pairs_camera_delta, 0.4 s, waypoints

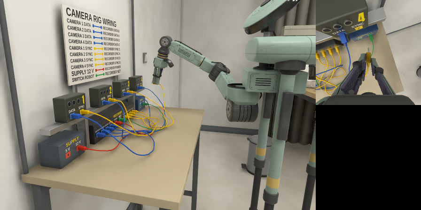R -7 -153 1407, -22 90 37, 56 -19 80, 13. Base. Camera 381, 0 -97 -23

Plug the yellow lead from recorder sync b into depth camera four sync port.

position x=-38 y=+16 z=+19 rotation rx=+0.0 ry=-15.6 rz=-3.5 grip=-13
